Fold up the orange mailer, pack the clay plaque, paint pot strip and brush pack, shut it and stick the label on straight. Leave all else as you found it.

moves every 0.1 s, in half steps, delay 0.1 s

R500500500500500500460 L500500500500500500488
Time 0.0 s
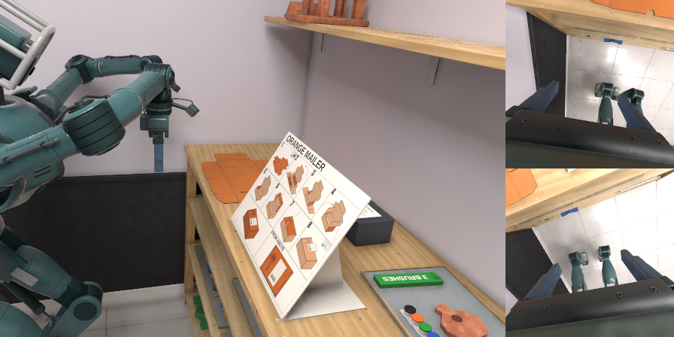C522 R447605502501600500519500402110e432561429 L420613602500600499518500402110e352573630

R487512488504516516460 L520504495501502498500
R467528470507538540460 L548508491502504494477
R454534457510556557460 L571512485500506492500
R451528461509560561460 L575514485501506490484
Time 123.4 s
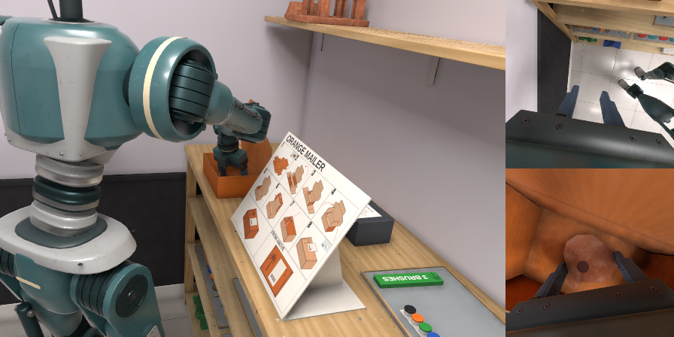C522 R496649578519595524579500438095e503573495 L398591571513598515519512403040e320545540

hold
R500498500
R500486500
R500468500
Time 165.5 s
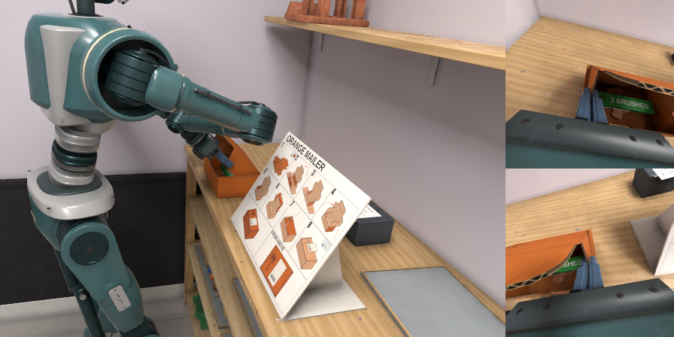C522 R493624553571567523531500405002e507572490 L479623602578558524527503404002e373567624

R500500500500500500516
hold
hold
L500500500
R499498498499500498500
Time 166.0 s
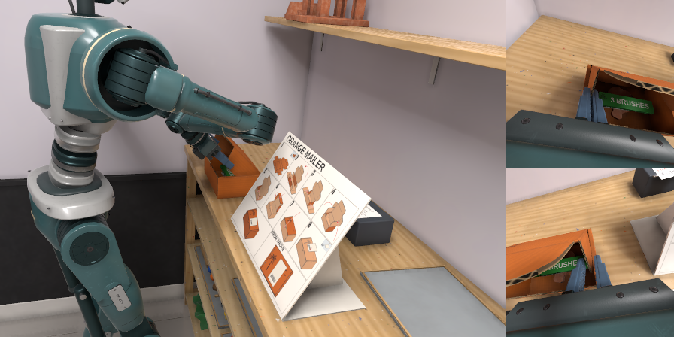C522 R492624553571567523531500405018e507572490 L478623603577559523527503404002e373567624

R491492495496498498500
R481484493
R473474489
R470470486
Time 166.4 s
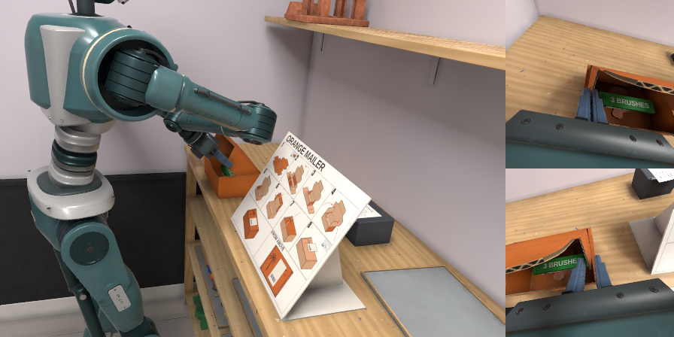C522 R491622552571567522531498405018e507572491 L478623603577559523527503404002e373567624

R475474479e501490507
R487482469498500504500e510480497
R503492451498502510500e528462477
R516498435497502515500e538452455
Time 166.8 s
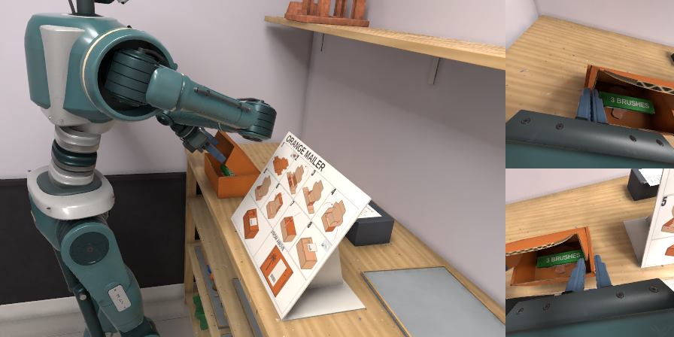C522 R486617547571567522532498405018e507570491 L478623603577559523527503404002e373567624

R522500430494502518500e541444446
R519492432494502521504e538440440
R506454454490504529500e535420448
R495414478489504537503e524418454
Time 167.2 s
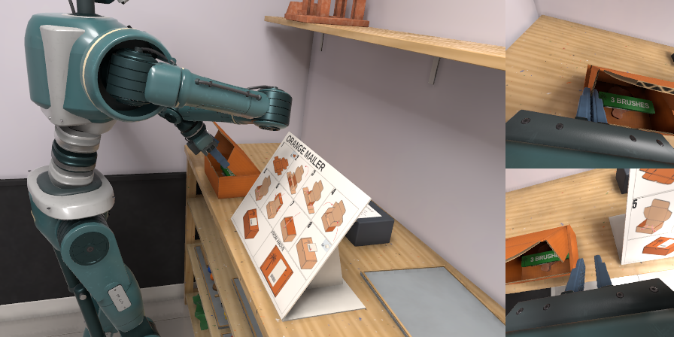C522 R489616534562576519531499405022e515559481 L478623603577559523527503404002e373567624

R488394502487504544500e515428462
R489400522486504546503e510448474 Le500500500
R496422558487502544500e499466508 Le502500499
R497448588489502540500
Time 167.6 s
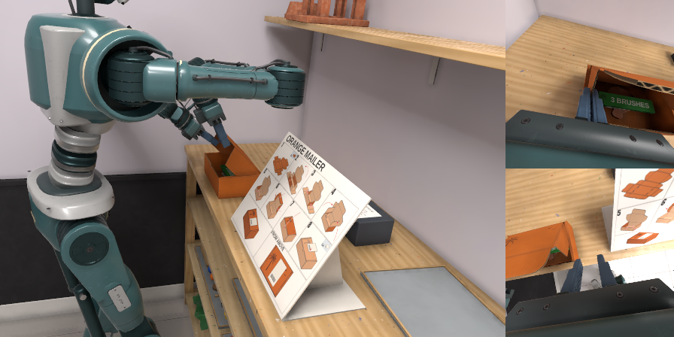C522 R488597532537592511528500404028e519544473 L478623603577559524527503404002e373567624

R487474607491502530500
R478492612495502519500
R471502612497500513500
R470512611498500510500
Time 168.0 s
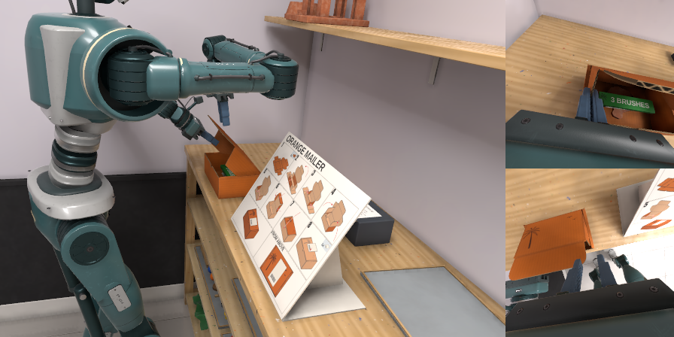C522 R486590553515599504527500404028e515542486 L478623603577559523527503404002e373567624

R471536602499500506500
R475556586 L500500500500500497516
R487552550e471516537
R497534518502500499503e490510510 L497498500
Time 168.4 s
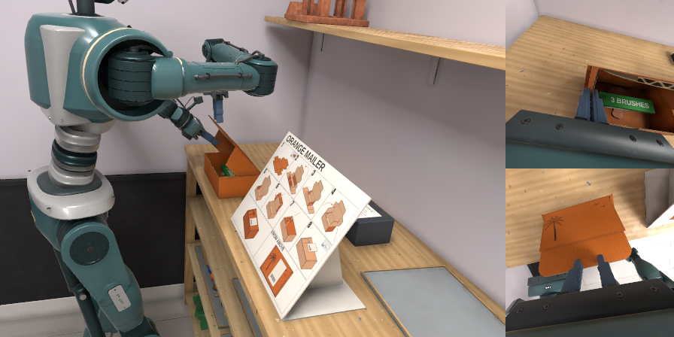C522 R479596574510600502527500404027e504546504 L478623603578559523527503404007e373567624

R505520503 L491490495
L480482491
L468474490
L462474495
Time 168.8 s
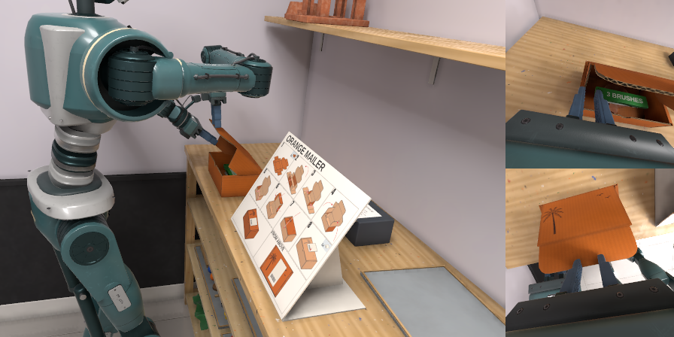C522 R479599576509600503527500404030e503547506 L476621602578558523527503404018e370566624

L467478504500500503500
L473486520498500507500
L479494543496500514500
L480500563494500518500
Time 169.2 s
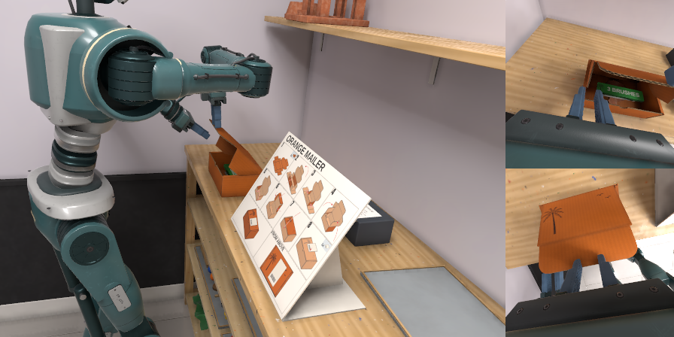C522 R479600576509600503527500404030e503547506 L468616604576561523527503404018e362560624

L480502573494500521500
R500508497 L483502574494500521500
R489524493 L492500574
R480538491 L502502568495500507497
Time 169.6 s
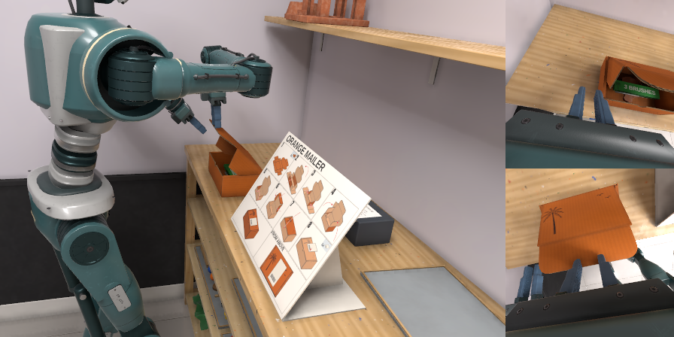C522 R479600576510599503527500404030e503547506 L465616617568571520527502404018e358554625

R475542489 L517500548486502514500
R478538492 L533496524475506523500
R478536492 L543494511469510531496
R478540492 L549496509463512536500
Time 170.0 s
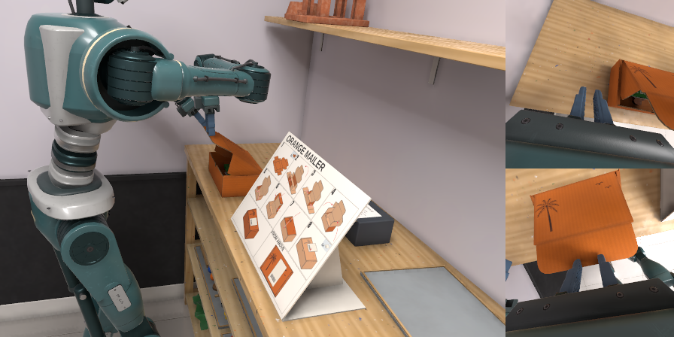C522 R474607575510599503527500404030e502551506 L468615627561579512525495403015e362551626

R477544491 L558494507458512537500
R479544494 L567502502461510535500
R483542496 L572508500466510531496
R486538496 L569514495472508526500
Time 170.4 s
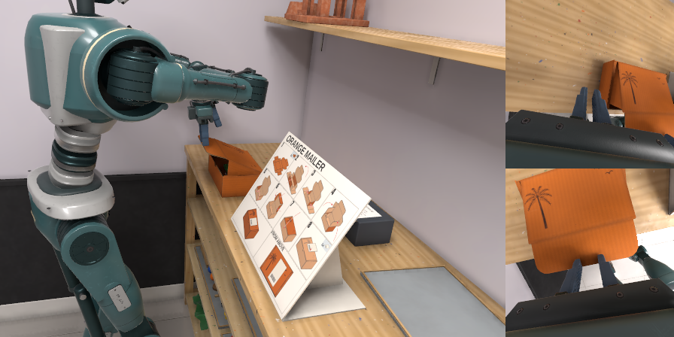C522 R469615573510599503527500404030e501556506 L480614629539591484520474405011e385551627

R489532496 L559516493478506521500
R490530498e494508505 L553516492484504518500
R492532499 L553518482488502517497
R492540499 L557522456494500518500
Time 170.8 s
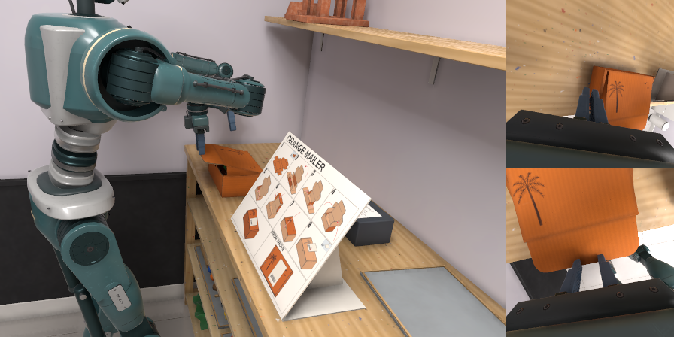C522 R467623572510599503527500404030e499560507 L493617627522591466520461410004e411555619

R493542498 L558524432500500516500
R495528497 L555524416506500513500
L544522409506498511500e542498463
L532518401e518498485
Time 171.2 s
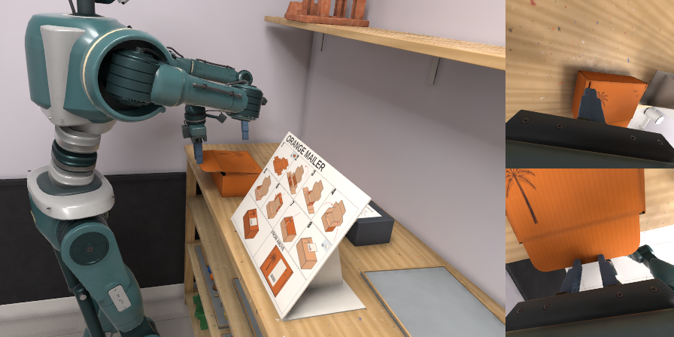C522 R465630572510599503527500404030e498563507 L505621614512593464524462410000e429558607

R500500500 L522512398
L516512394
L513510406
L507506445
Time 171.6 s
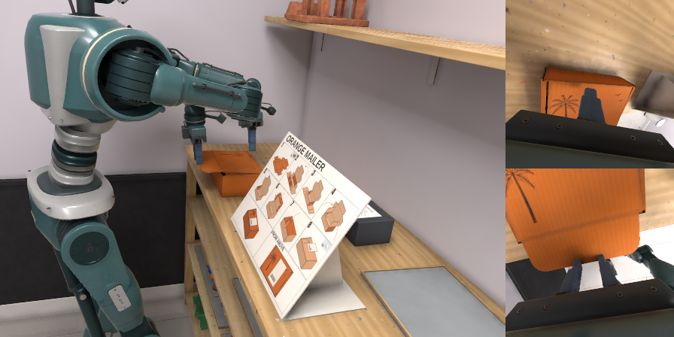C522 R465630572510599503527500404030e498563507 L510625592509593466525464410000e432558604

L502502483
hold
hold
hold
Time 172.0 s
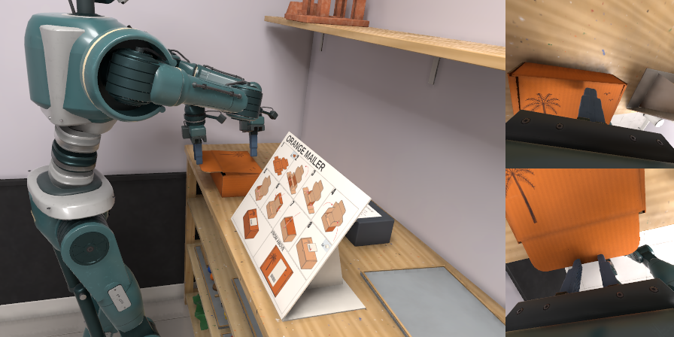C522 R465630572510599503527500404030e498563507 L511625585509593466525464410000e432559604

hold
L500500503
hold
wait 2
L507508505
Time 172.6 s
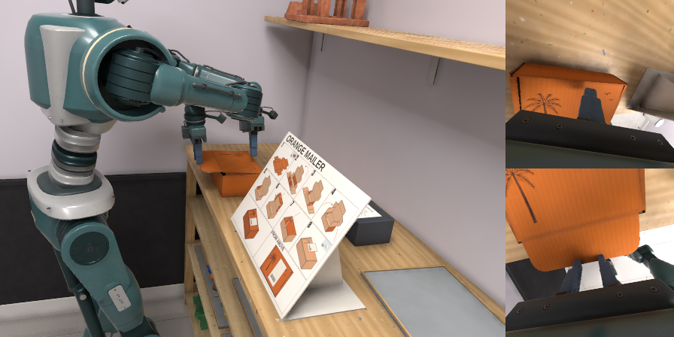C522 R465630572510599503527500404030e498563507 L511625585509593465525464410000e432559604

L513516510
L516520510
L515520511
L511522507
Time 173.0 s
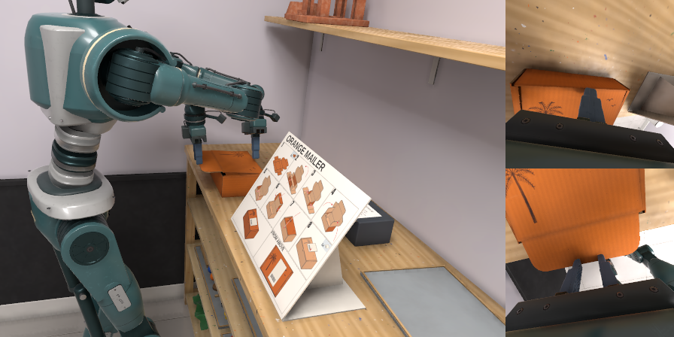C522 R465630572510599503527500404030e498563507 L514628587509593465525464410000e435560600

R501502502 L505522503
R506508508 L501516502
R511518514
R511526514
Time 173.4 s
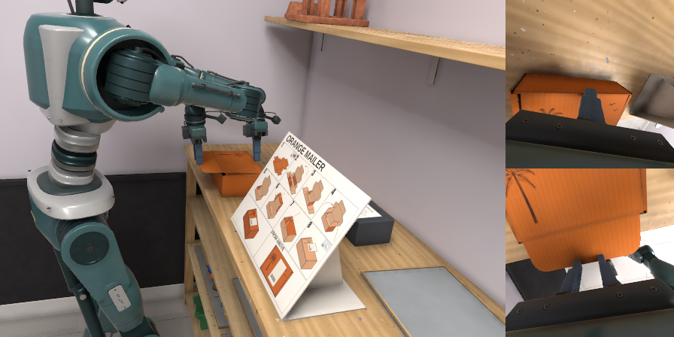C522 R466631573510599503527500404030e498564507 L515630588510593465525464410000e437562597

R506530511
R498530504
R493532501
R489536499
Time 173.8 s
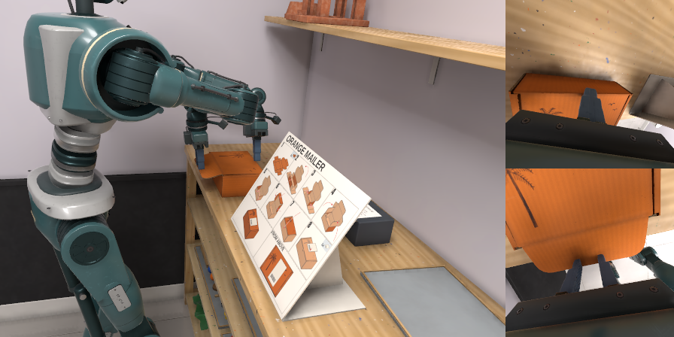C522 R467636574511599503527500404030e496566508 L515630588510593465525464410000e437562597

R490538498
R495538497
R502534499
R510512502
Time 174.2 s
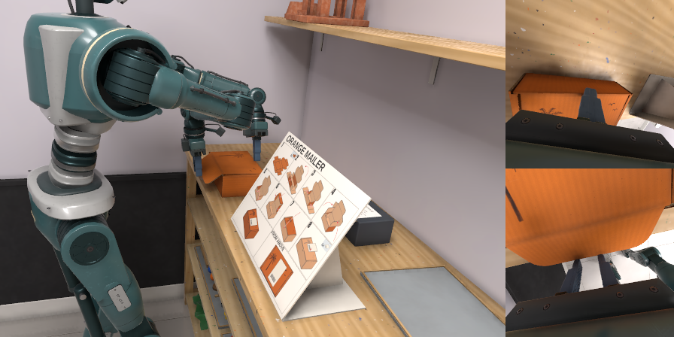C522 R465643574510599503527500404030e494571508 L515630588510593465525464410000e437562597

R521488506499500498500
R528468508502500496500e514474499
R529462507502500493500e516468500
R526460507502500493500
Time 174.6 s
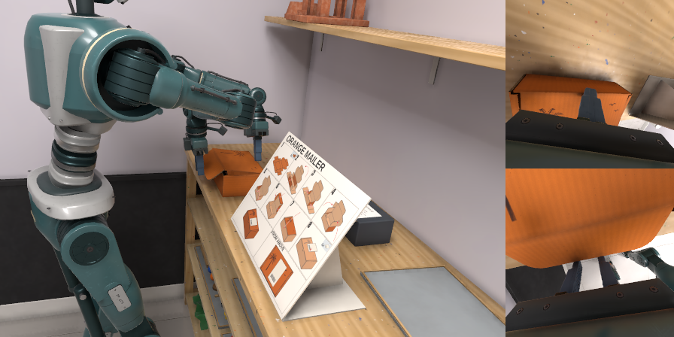C522 R467640575511599503528500404030e495569508 L516630588511593465525464410000e437562597

R522460505501502494500
R522460505502502493500
R526464507502500493500 L494516499
R533474509502500493500
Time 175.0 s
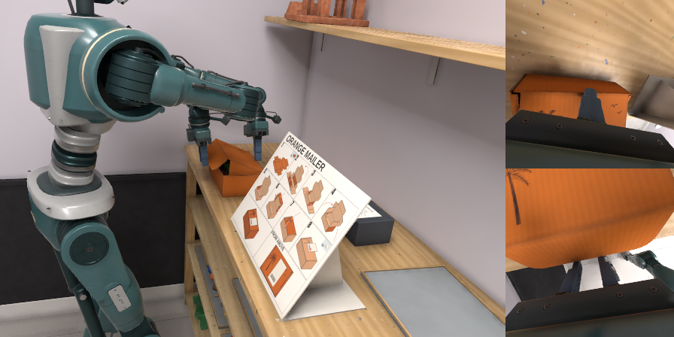C522 R471631576515599505527500404030e497563508 L516630588511593465525464410000e437562597

R540484511
R543498511
R540508511500500503500
R526510507
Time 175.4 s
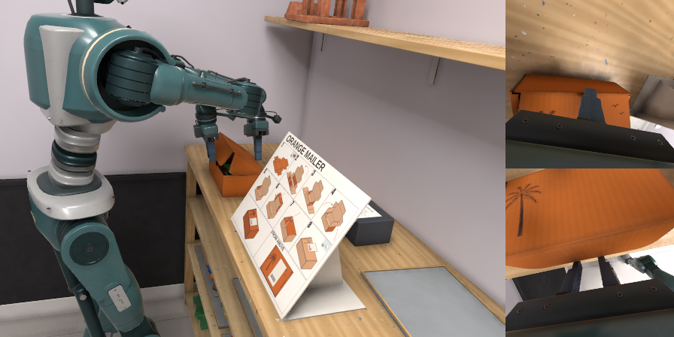C522 R477630577516599505528500404030e498562508 L516630588511593465525464410000e437562597

hold
hold
hold
R514500504
R519502505
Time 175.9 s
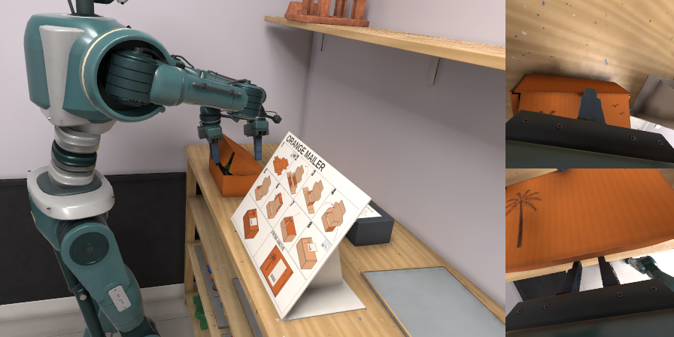C522 R479630578515599505528501404030e499562507 L516630588511593465525464410000e437562597

R517512504
R510520502
R506518501
hold
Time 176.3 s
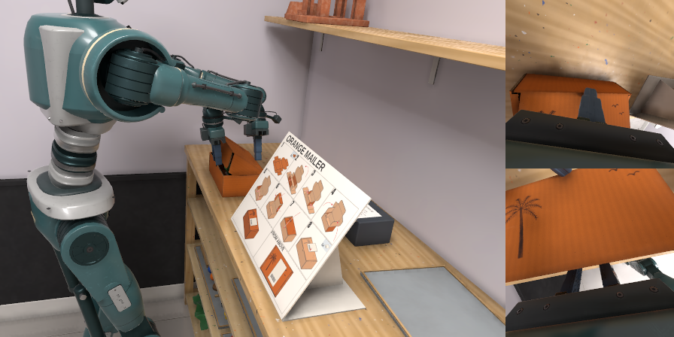C522 R481632578515599505528501404030e498563507 L516630588511593465525464410000e437562597

hold
L486484517496500501500
L474452535489500499500e466476547
L457434549476500494500e441476567
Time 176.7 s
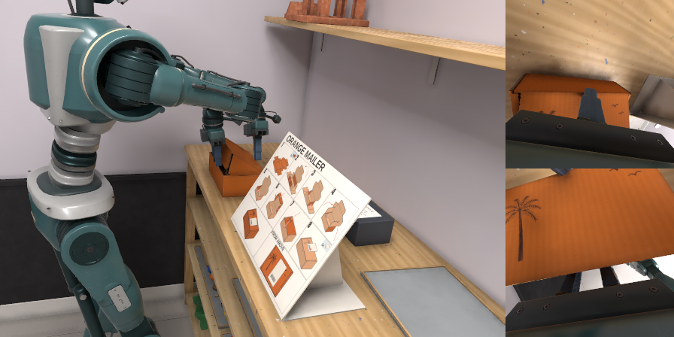C522 R481633578515599505528501404030e498564507 L515629589510593464525463411000e436562598

L441436541467500491500e427488571
L423456533471500493500
L417472522483500496500
L438496507493500498500
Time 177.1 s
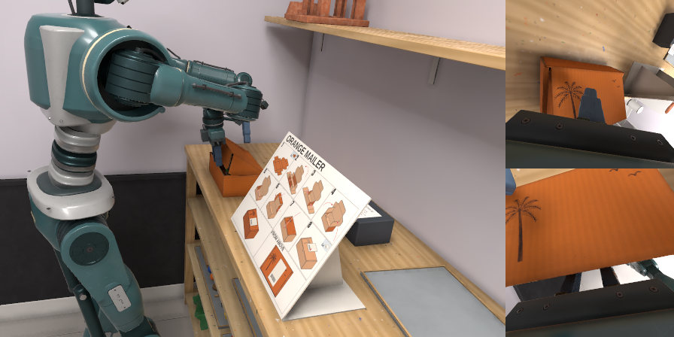C522 R481633579515599505528500404031e498564507 L503617597515584448523446419000e421559613

L467512498
L486522496
L487524497
L485526497
